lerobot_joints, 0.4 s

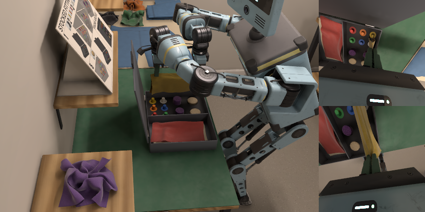R joints 126 23 -79 122 -78 98 -78, 357 -48 191, 1 0 -100, -1 -100 0, 4. L joints 126 -1 -81 66 90 -100 66, 550 -50 199, 4 0 -100, -2 -100 0, 2. Torso joints 377. Base. Camera 706 1195 1126, -10 -73 -67, -99 11 3
{"right_j1.pos": 125.9, "right_j2.pos": 22.6, "right_j3.pos": -79.2, "right_j4.pos": 122.3, "right_j5.pos": -77.9, "right_j6.pos": 97.8, "right_j7.pos": -78.4, "right_grip.pos": 3, "left_j1.pos": 125.7, "left_j2.pos": -1.0, "left_j3.pos": -81.3, "left_j4.pos": 65.8, "left_j5.pos": 90.3, "left_j6.pos": -99.9, "left_j7.pos": 66.2, "left_grip.pos": 2, "t1.pos": 376.9, "forward.pos": 0.0, "left.pos": 0.0, "turn_left.pos": 0.0}

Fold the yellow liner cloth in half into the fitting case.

{"right_j1.pos": 125.8, "right_j2.pos": 22.8, "right_j3.pos": -79.2, "right_j4.pos": 122.4, "right_j5.pos": -77.9, "right_j6.pos": 97.8, "right_j7.pos": -78.5, "right_grip.pos": 5, "left_j1.pos": 125.7, "left_j2.pos": -1.2, "left_j3.pos": -81.3, "left_j4.pos": 65.6, "left_j5.pos": 90.2, "left_j6.pos": -99.8, "left_j7.pos": 66.2, "left_grip.pos": 3, "t1.pos": 376.9, "forward.pos": 0.0, "left.pos": 53.9, "turn_left.pos": 0.0}
